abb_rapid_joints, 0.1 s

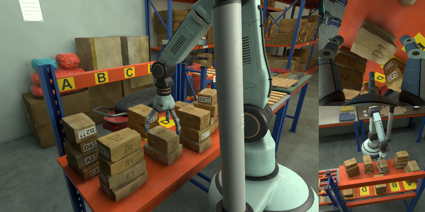R joints -11 -3 133 -3 40 10, 293 59 158, 0 0 -100, 100 6 0, 140, tips 0 -78 146, 68 39 147, -68 39 147. Torso joints 239. Base. Camera -238 573 545, 68 -63 -37, -68 -73 -2
MoveAbsJ [-11.1,-2.7,133.4,-2.8,40.1,9.6], vmax, fine, tool0;
g_MoveTo 140.0;
Set_thumb [0.0,-77.9,146.5];
Set_index [68.1,39.0,147.0];
Set_middle [-67.5,38.6,146.7];
Set_torso [239.1];
Set_base [0.0,0.0,0.0];

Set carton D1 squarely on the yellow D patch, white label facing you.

MoveAbsJ [-11.2,-1.8,134.8,-3.0,37.8,9.5], vmax, fine, tool0;
g_MoveTo 131.2;
Set_thumb [0.0,-72.9,146.4];
Set_index [64.0,37.0,147.0];
Set_middle [-63.8,37.2,146.5];
Set_base [0.0,-0.1,0.0];
